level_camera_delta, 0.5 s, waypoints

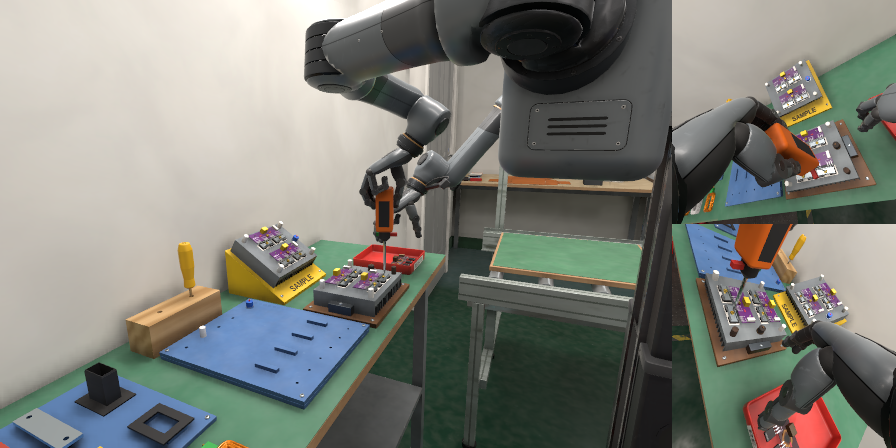R 176 304 1081, 1 100 -2, -98 0 -22, 96, tips 17 -12 122, 29 105 124, 6 107 124, -13 40 66. L 113 177 930, 1 100 1, 98 -1 -21, 35, tips 19 -20 123, 26 -72 124, 6 -71 124, -14 -43 57. Base. Camera 414, -1 24 97, 100 2 0

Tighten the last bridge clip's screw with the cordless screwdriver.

R500501500t500500501i500501500m500500500r500500500 L480493462501521500485t507448475i498528490m500526488r500500500 B500500500
